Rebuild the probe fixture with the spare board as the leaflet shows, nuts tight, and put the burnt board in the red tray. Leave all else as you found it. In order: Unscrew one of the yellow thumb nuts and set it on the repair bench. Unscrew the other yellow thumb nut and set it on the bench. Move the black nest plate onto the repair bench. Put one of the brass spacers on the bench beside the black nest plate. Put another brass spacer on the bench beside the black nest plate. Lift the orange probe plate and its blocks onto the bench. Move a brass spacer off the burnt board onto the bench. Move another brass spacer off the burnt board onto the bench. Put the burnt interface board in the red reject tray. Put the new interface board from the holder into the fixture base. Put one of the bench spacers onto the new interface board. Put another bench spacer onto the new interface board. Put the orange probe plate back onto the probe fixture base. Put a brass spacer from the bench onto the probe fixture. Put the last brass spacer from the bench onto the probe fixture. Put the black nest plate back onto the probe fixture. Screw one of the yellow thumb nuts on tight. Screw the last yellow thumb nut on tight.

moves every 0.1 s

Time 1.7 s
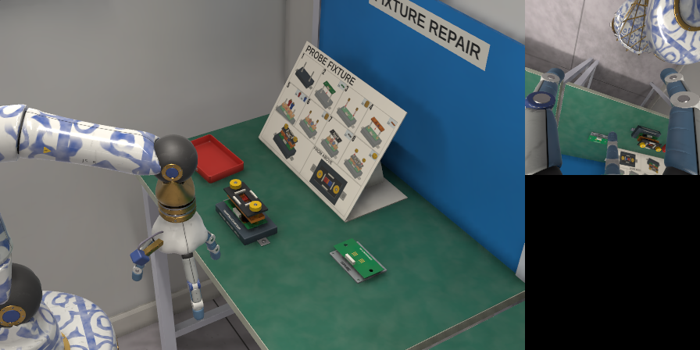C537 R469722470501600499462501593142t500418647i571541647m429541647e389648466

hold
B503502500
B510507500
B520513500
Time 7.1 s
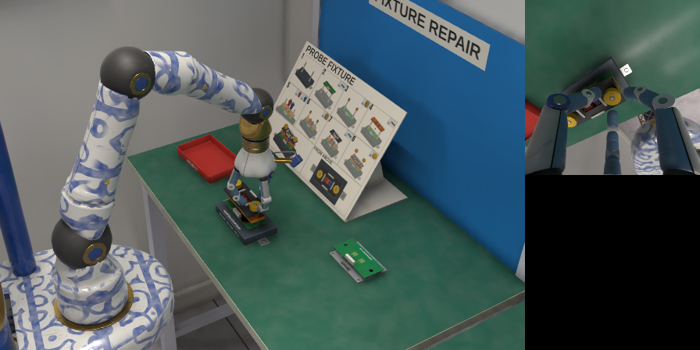C537 R499760572500600500445499416038t500473647i523513647m477514647e443655529

R500506500
R500502500
hold
hold
Rt500505500i496498500m504498500
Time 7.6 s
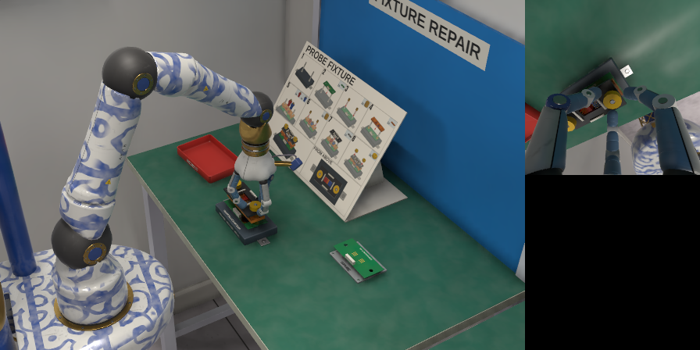C537 R499761572500600500445500416038t500473647i523513647m477513647e444656530

hold
Rt500505500i496498500m504498500
Rt500505500i496497500m504497500
Rt500505500i496497500m504497500
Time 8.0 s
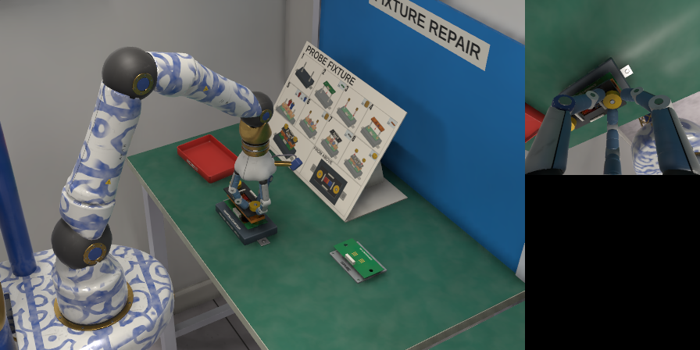C537 R499761572500600500445500416026t500479647i519511647m481511647e444656530

Rt500505500i496497500m504497500
Rt500500499i500500499m504498500
Rt500505498i495497498m505497498
Rt500511495i487492493m512493493
Rt500513494i484491492m514492492
R500500500500493500500
R500499500500480500500i486491493
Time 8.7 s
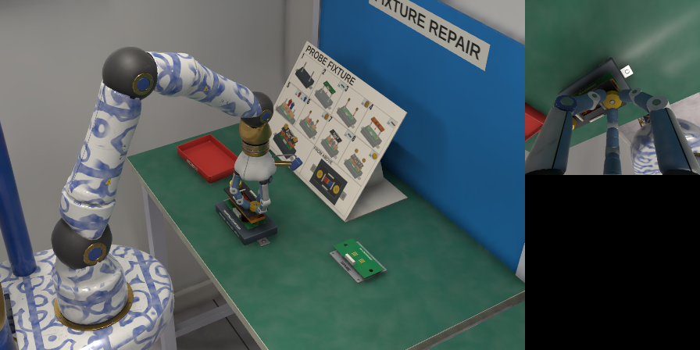C537 R499761572500600500447500416021t500481646i516510646m484509646e444656530

R500499500500466500500
R500499500501454500500i487490493
R500499500501448500500t500512495i486489492m514492492
R500499500501446500500t500514494i484488491m516491491
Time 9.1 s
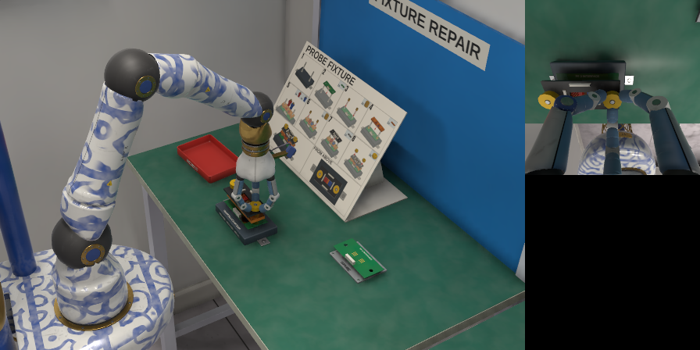C537 R499761572500600500510500401021t500482646i516510646m484509646e445656528

R500499500501446500500t500515493i482487489m518489489
R500499500500445500500t500516492m519489488
R500499500500445500500
R500499500501446500500
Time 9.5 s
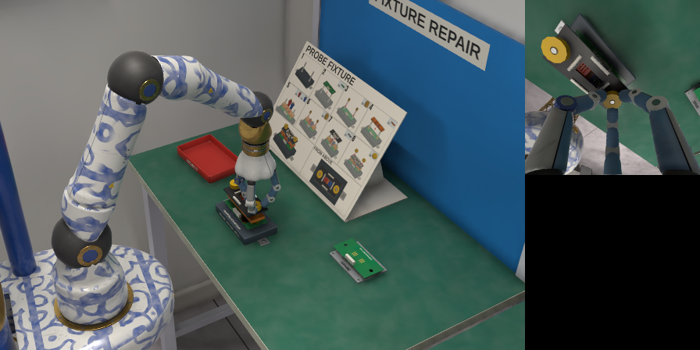C537 R499761572500600500580500440021t500482646i516510646m484509646e447656526

R499499500501446500500
R499499500500445500500
R500499500500446500500
R500499500500446501500
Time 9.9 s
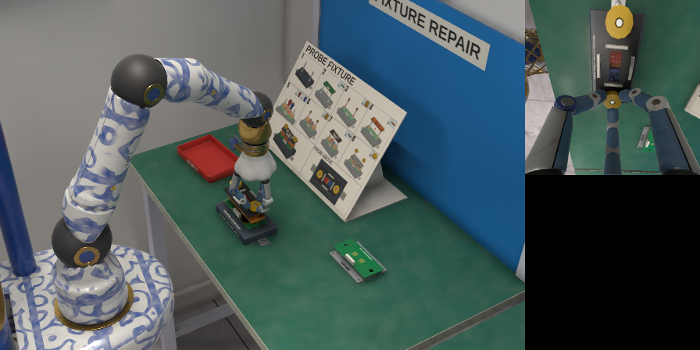C537 R499761572501600500600499507021t500482646i516510646m485510646e449656523

R499499500500446501500e508502491
R499499500501446500500i482486488
R499499500501446500500
R499499500500446500500
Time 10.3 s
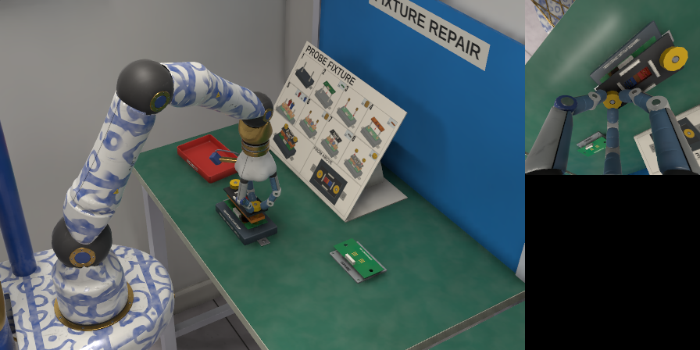C537 R499761572500600500555500584021t500482646i516510646m484510646e452657520

R499499500500446500500
R499499500501446500500
R499499500501445500500
R499499500500446500500
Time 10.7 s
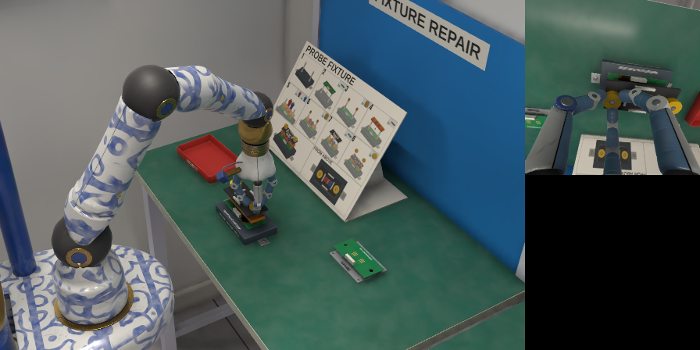C537 R499761572500600500475500597021t500482646i516510646m484509646e455658517

R499499500500447500500e512505489
R500499500500446500500
R500499500501446500500i483486489m518488489
R499499500501446500500
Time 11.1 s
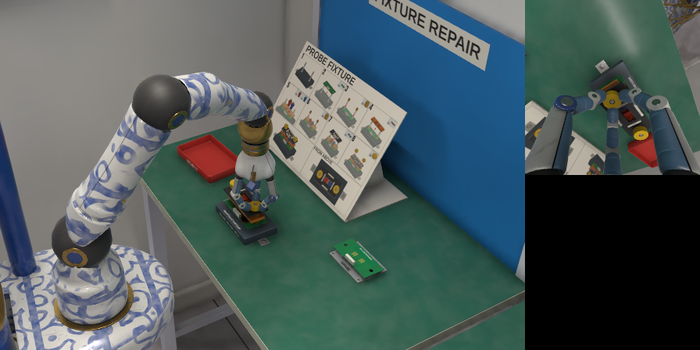C537 R499761572500600500413500548021t500481646i516509646m485509646e460660512

R499499500500451500500
R500499500500460500500
R500499500500473500500
R500499500500488500500
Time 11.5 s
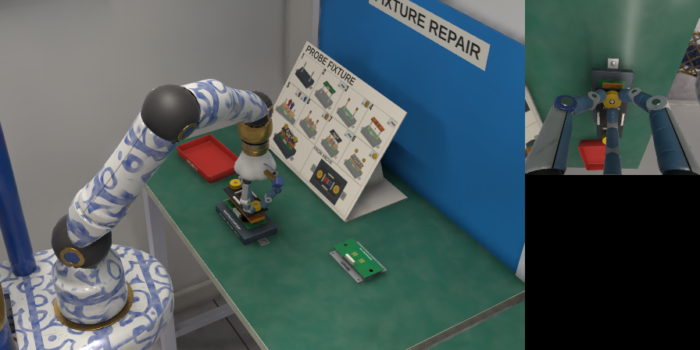C537 R499761572500600500400500490021t500481646i516509646m485509646e464662508

Rt500514493i486488491m514490491
Rt500512495i489490493m511491493
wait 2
Ri488490493
R500498500
hold
Rt500514494i487489492m512491493
Rt500515493i485488491m514489491
Rt500517492i483487490m516488490
Rt500513494i486490492m513491492
Rt500504498i495496498m504497498
R500498500500503500500t500499500i501500500m499500500
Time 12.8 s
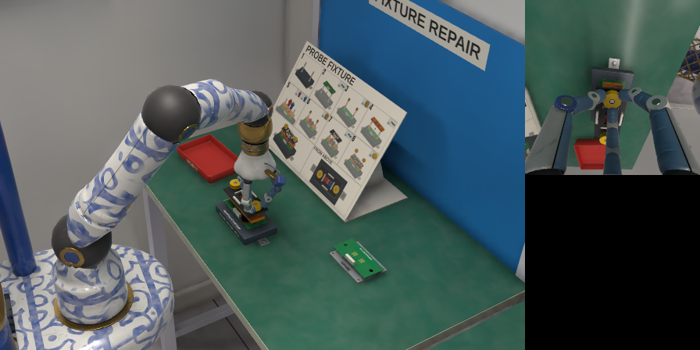C537 R499761572500600500401500488022t500481647i517509646m484509646e464662508

R500498500500514500500t500499500i501501500m499501500
R500499500500527500500t500498500i502501500m498501500
R500500500500540501500t500498500
R500500500500549501500t500494500i504503500m495502500
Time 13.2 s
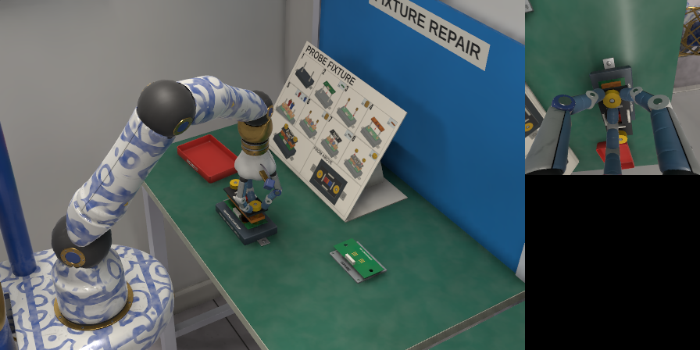C537 R499761572500600500404500526027t500478647i519510647m482511646e461661511

R500499500499553500500
R500499500499555500500m496502500
R500500500500555500500t500499500
R500500500500554500500i501501500
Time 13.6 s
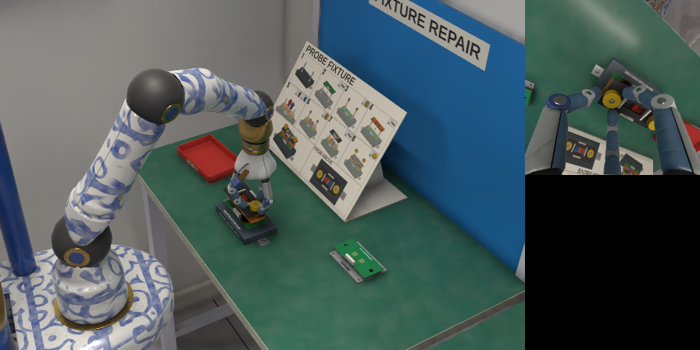C537 R499761572500600500444500583036t500473647i522512647m478512646e456658515

R500500500499554500500m499501500
R500500500499554500500
R500500499499554500500e495498505
R500499499500554500500
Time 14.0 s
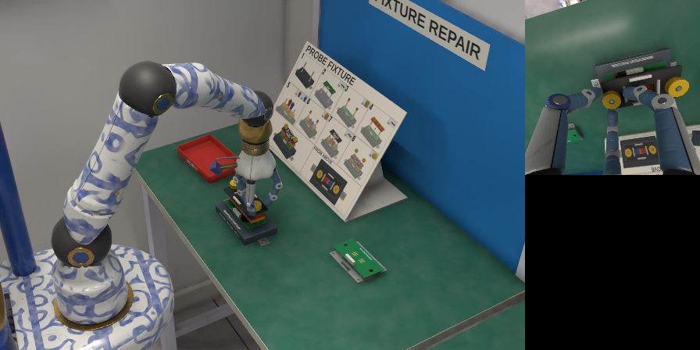C537 R499761572500600500532500595037t500473647i523513647m477513646e453657519

R500499500500554500500
R500500500500554500500
R500500500500554500500
R500500500499555500500
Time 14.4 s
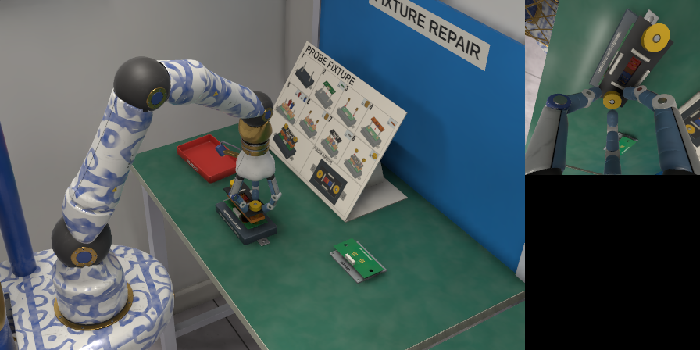C537 R499761572500600500591500541037t500473647i523513647m477513646e450656522

R500500500499554500500
R500500500500554500500
R500499500500553500500
R500499500500554500500
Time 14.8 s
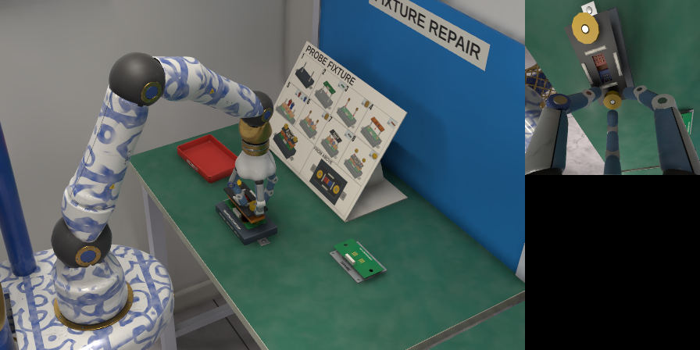C537 R499761572500600500592500461037t500473647i523513647m477513646e448656525

R500500500499554500500
R500500499499554500500
R500500500499554500500
R500500500500554500500
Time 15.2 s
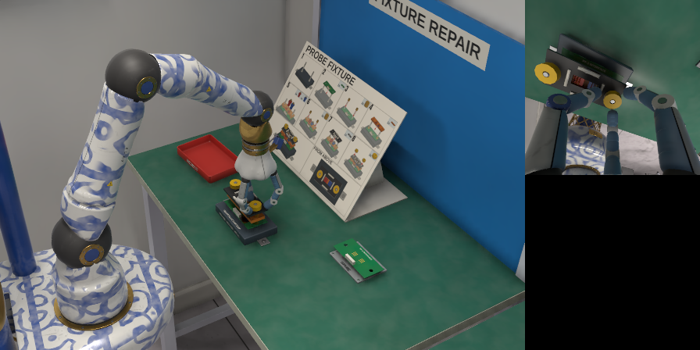C537 R499761572500600500535500406037t500473647i523513647m477513646e446656528

R500500500500554500500
R500499500499552500500
R500499500499545500500e498500502
R500500500500534500500
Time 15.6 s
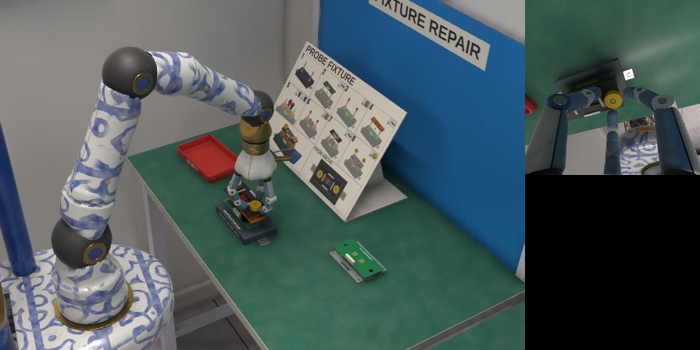C537 R499761572500600500461500408037t500473647i523513647m477513646e444656530

R500500499500519500500
R500500500
hold
R500500500500500500500
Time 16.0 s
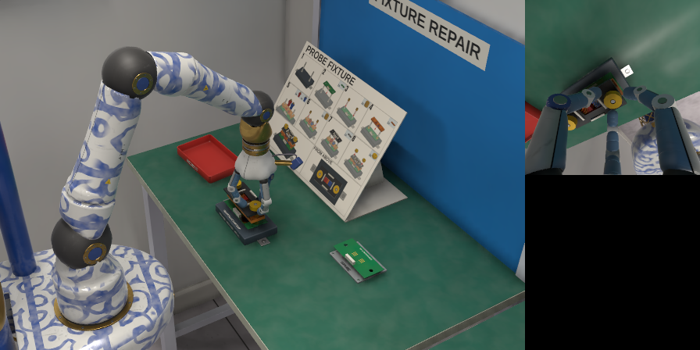C537 R499761572500600500445500416037t500473647i523513647m477513646e444656530

hold
Rt500504500i497499500m502499500
Rt500506500i495497500m504498500
R500500500500499500500t500506500
R500501500t500506500i495497500m504498500
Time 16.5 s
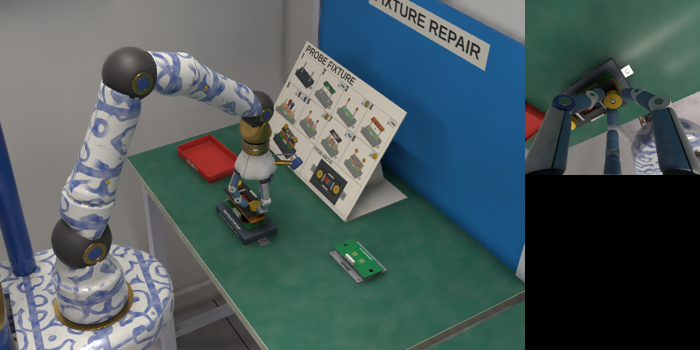C537 R499761572500600500446500416028t500479647i519511647m480512646e444656530

R500501499500499500500t500506500i495497500m504497500
Rt500506500i499500500
R500500500500497500500t500501499m504497500
R500500500500486500500t500505498i495497498m503498499
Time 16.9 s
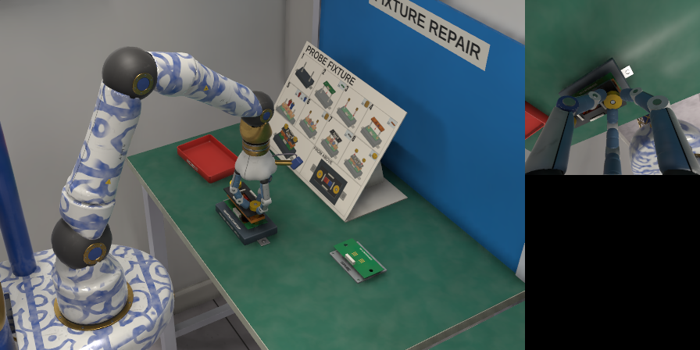C537 R499761572500600500451500413024t500481648i518511647m483510647e444656530

R499501500500472500500t500508496i489493495m508496496
R499500500500458500500t500510496i488492494m510495495
R499500500500447500500t500511495
R500500500501443500500t500511495i487492493m511494494
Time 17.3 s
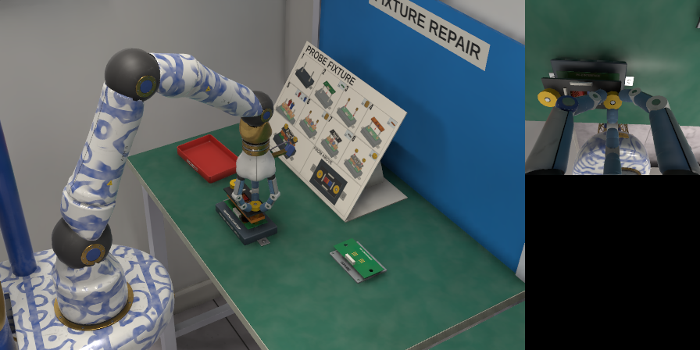C537 R499761572500600500516500401021t500482647i517510647m483510646e445656528

R500500499501442500500t500512495i486491493m513494494
R499500499501442500500t500512495m514493493
R499500499500441500500
R500500499500441500500
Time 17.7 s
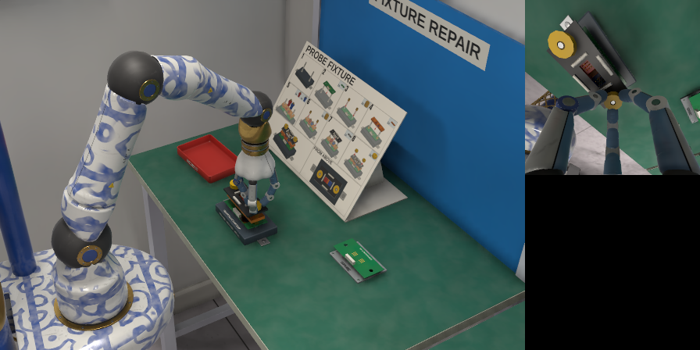C537 R499761572500600500586499449021t500483647i516510647m483510646e447656526

R500500499501442500500
R500499499501442500500
R501499500500442500500e508502491
R501500500500442500500
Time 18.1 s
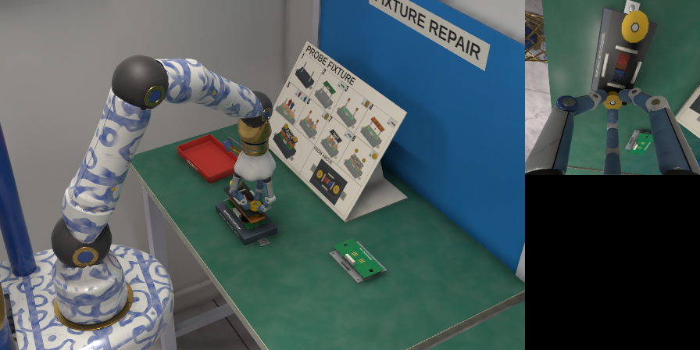C537 R499761572500600500594500534021t500482647i516509647m483510646e449656523

R501500500501442500500
R500500500501442500500
R501500500500442500500
R501500500500442500500
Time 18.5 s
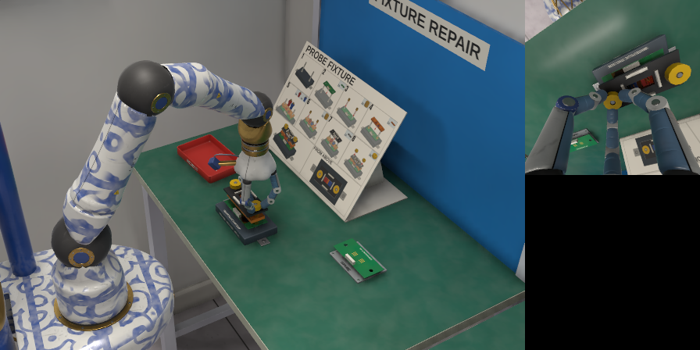C537 R499761572500600500534500594021t500482647i516509647m483510646e452657519

R500499501500442500500
R500499501501442500500
R500500501501442500500
R500500501500442500500e512505488
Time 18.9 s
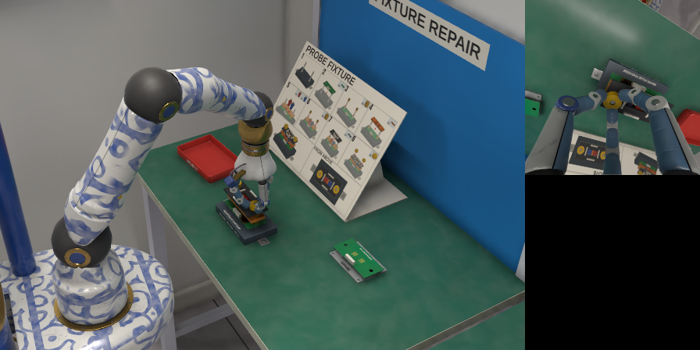C537 R499761572500600500449500586021t500482647i516509647m483509646e456658516

R500499501500442500500
R500499501501442500500
R499500501501444500500
R499500501501453500500
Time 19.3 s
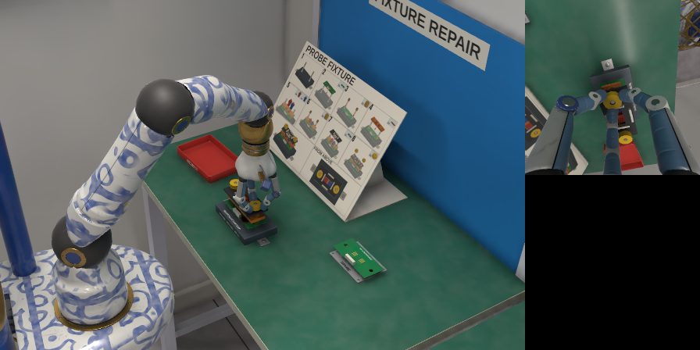C537 R499761572500600500402500519021t500482647i516509647m483509646e461661510

R499499501500465500500
R499499501500480500500
hold
hold
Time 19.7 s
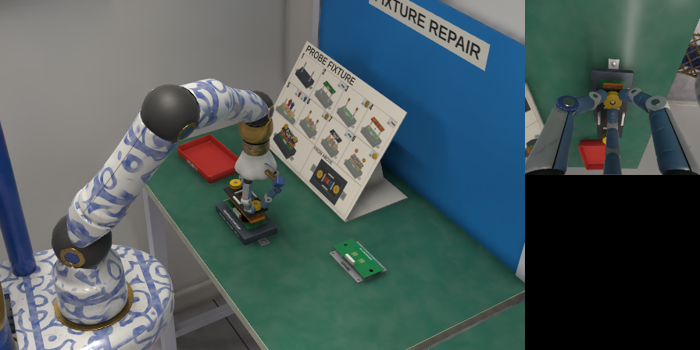C537 R499761572500600500400500493021t500482647i516509647m483510646e463662508

Rt500509496i489494495m511495495
R499500501500503501500t500503499i496498499m504498499
R499500501500515501500t500499500i501500500m499500500
R499500501500529500500t500499500i501501500m499501500
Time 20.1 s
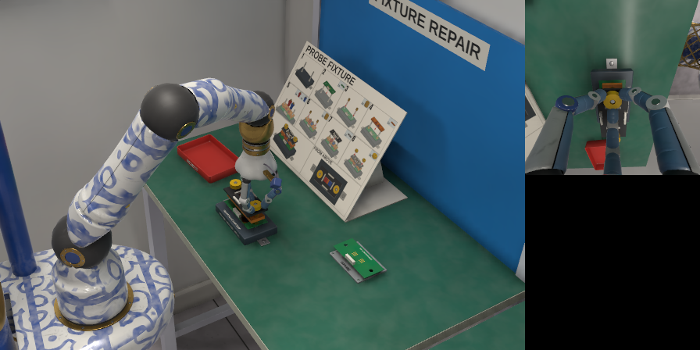C537 R499761572500600500400500508024t500481648i518509647m483510647e463662509

R499500500500543500500t500498500i501501500m498501500
R499500500499553500500t500498500i501502500m497501500
R500500500499558500500t500494499i504503499m495502500
R500500500499558500500t500493499m495503500
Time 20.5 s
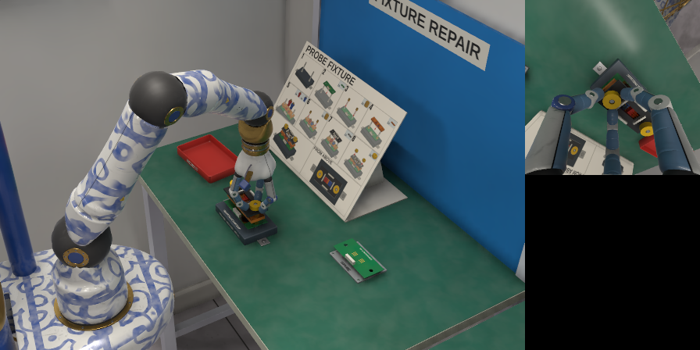C537 R499761572500600500436500577031t500476647i520511647m479512647e458659514

R500499500500558500500t500495499m497502500
R500499500500558500500t500498500e492497507
R500500499499559500500t500501500i501501500
R500500499499558500500
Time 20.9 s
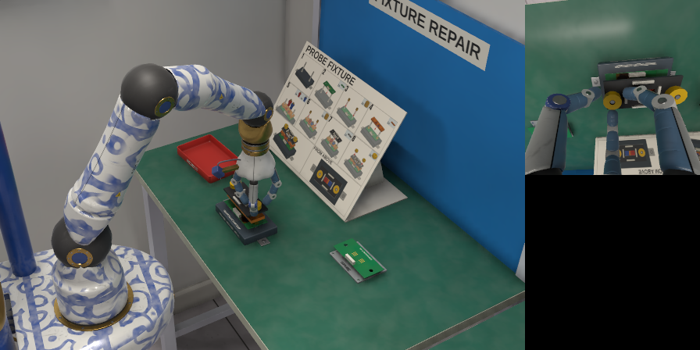C537 R499761572500600500519500598037t500473647i523513646m477513647e454657518

R500500500500559500500
R500500500500559500500
R500500500499558500500
R500499500499558500500
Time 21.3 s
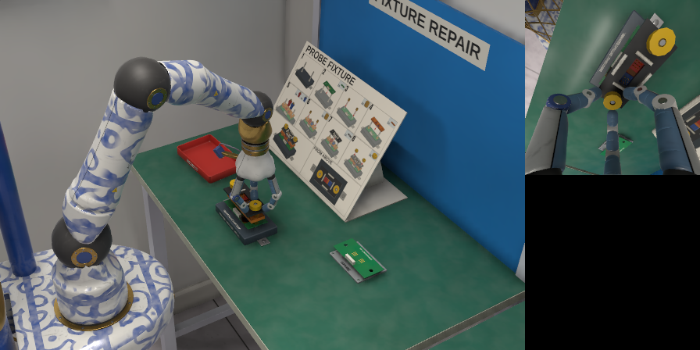C537 R499761572500600500588500547037t500474647i523513646m477513647e450656522

R500499500500558500500
R501500500500558500500
R500500500500559500500
R500500500499558500500
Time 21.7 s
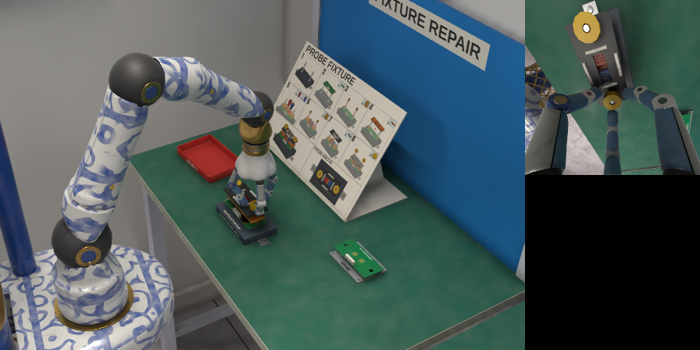C537 R499761572500600500596500472037t500474647i523513646m477513647e448656525

R500500500499558500500
R500500500500558500500
R500499500500558500500
R500499499499558500500e497499503
